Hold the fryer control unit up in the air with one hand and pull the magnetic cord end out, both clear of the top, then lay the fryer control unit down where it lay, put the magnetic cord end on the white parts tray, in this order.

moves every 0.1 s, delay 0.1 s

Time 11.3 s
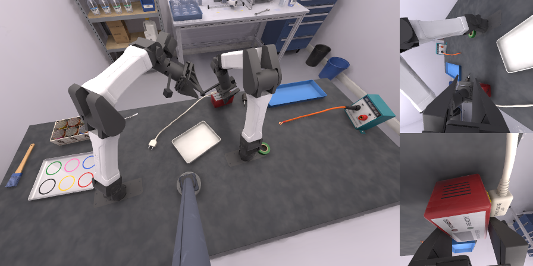C560 R537654395536592512460504592065 L504600351584553490448585509033

R500473495501498502500
R500469491503496505500
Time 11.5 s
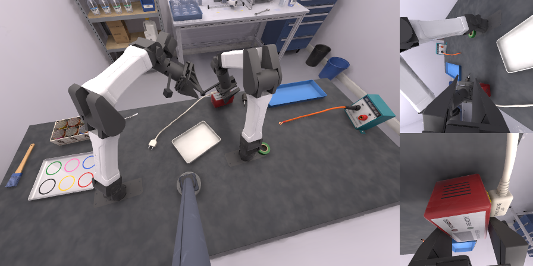C560 R537650394537592511460505592065 L504600351584553490448585509033

R500471481505492508500
R500476472507488510500
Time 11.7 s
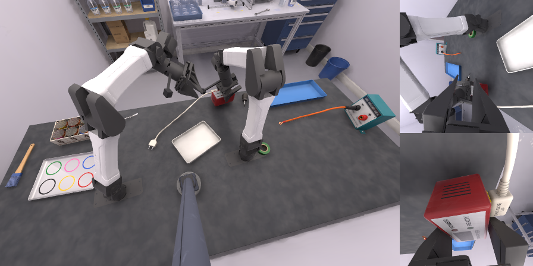C560 R537645392532594514457501590065 L504600351584553490448585509033

R500479465508486512500
R499481463509485513500
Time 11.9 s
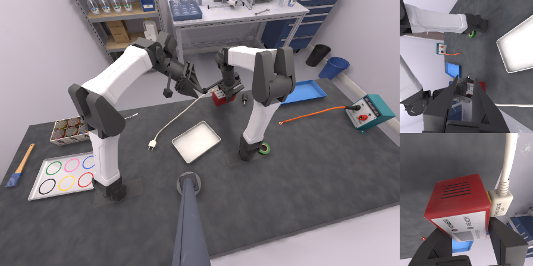C560 R537641386525595521450494586065 L504600351584553490448585509033

R498482463509485514500 L501500499
R498482463509484514500 L503501499
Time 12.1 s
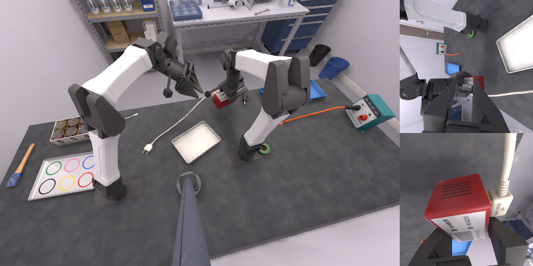C560 R538637378515595527443486581065 L504600351584553490448585509033

R498481463510484515500 L507505499
R497480463510485515500 L513508499
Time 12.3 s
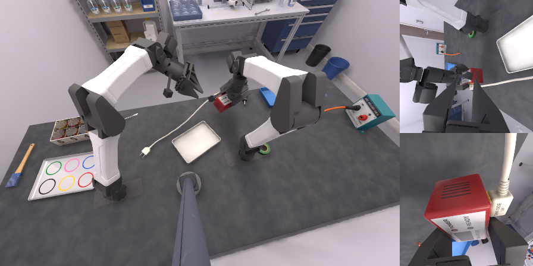C560 R538634371503595532436477574065 L504600351584553490448585509033

R496480464510485515500 L519512498
R495481467510486514500 L522514498
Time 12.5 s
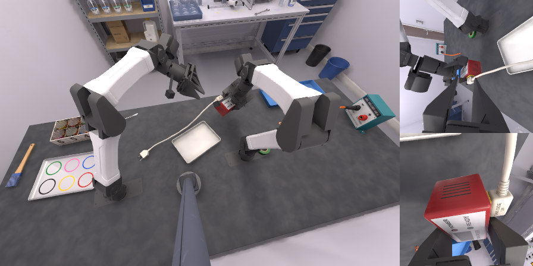C560 R538631363492592537432467566065 L507602350584553490448585509033

R495483474509488512500 L520513497
R496486482507491510500 L515510498
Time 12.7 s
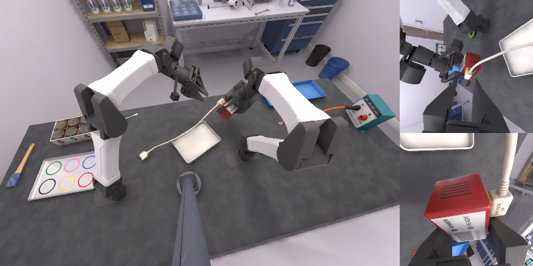C560 R537628356481589541429459558065 L511604350584553490448585509033

R496490492 L508506499
hold
